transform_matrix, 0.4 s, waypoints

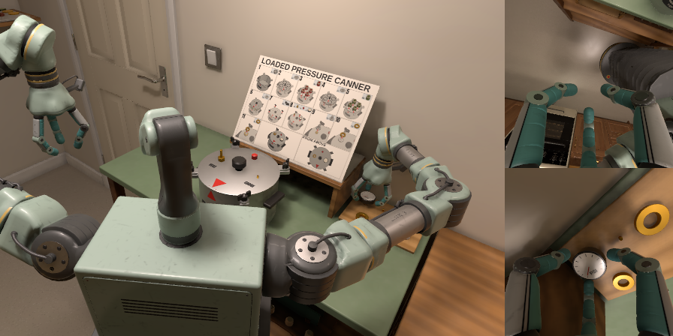R 559 -474 47, 15 3 -99, -97 21 -14, 63, tips 0 -40 147, 34 20 147, -34 20 147. L 302 351 329, 0 0 -100, 24 -97 0, 41, tips 0 29 146, 25 -14 146, -25 -14 146. Base. Camera -371 -131 771, 82 4 -57, 8 -100 4
right matrix: -0.199 -0.969 0.148 0.559 -0.978 0.206 0.029 -0.474 -0.058 -0.139 -0.989 0.047; gripper: 0.063; thumb: 0.000 -0.040 0.147; index: 0.034 0.020 0.147; middle: -0.034 0.020 0.147
left matrix: 0.971 0.238 0.004 0.302 0.238 -0.971 0.003 0.351 0.004 -0.002 -1.000 0.329; gripper: 0.041; thumb: 0.000 0.029 0.146; index: 0.025 -0.014 0.146; middle: -0.025 -0.014 0.146
base: 0.000 0.000 0.000

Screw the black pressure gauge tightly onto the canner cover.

right matrix: -0.199 -0.968 0.150 0.559 -0.978 0.206 0.029 -0.473 -0.059 -0.141 -0.988 0.042; gripper: 0.055; thumb: 0.000 -0.035 0.147; index: 0.030 0.017 0.147; middle: -0.031 0.018 0.147
left matrix: 0.971 0.238 0.004 0.301 0.238 -0.971 0.002 0.351 0.004 -0.001 -1.000 0.329; gripper: 0.042; index: 0.025 -0.015 0.146
